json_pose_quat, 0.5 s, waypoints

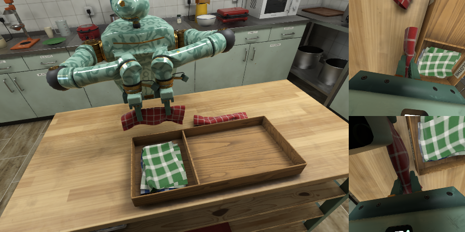R 511 -47 130, 8 1 -100, 100 -2 8, 19. L 507 71 130, 7 0 -100, 100 -2 7, 9. Base. Camera 1121 11 606, -77 11 -63, 19 98 -6
{"right": {"position": [0.511, -0.047, 0.130], "rotation": [0.025, 0.715, 0.698, 0.030], "gripper": 0.019}, "left": {"position": [0.507, 0.071, 0.130], "rotation": [0.027, 0.715, 0.698, 0.026], "gripper": 0.009}, "base": [0.000, 0.000, 0.000]}

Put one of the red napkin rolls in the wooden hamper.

{"right": {"rotation": [0.020, 0.718, 0.696, 0.023], "gripper": 0.016}, "left": {"position": [0.507, 0.072, 0.129], "rotation": [0.027, 0.713, 0.700, 0.026], "gripper": 0.007}}
